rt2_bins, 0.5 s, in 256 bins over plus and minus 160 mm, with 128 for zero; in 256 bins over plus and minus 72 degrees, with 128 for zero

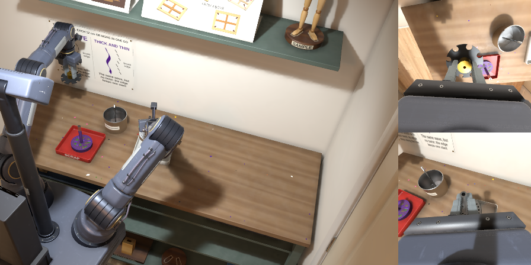R 594 -79 164, 66 47 -58, 58 -81 0, 11. L 597 323 263, 0 1 -100, -8 -100 -1, 31. Base. Camera -615 -737 1520, 66 23 -72, 41 -91 8

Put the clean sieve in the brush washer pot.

0 141 201 188 129 128 141 255 128 128 128 128 128 128 254 128 128 128
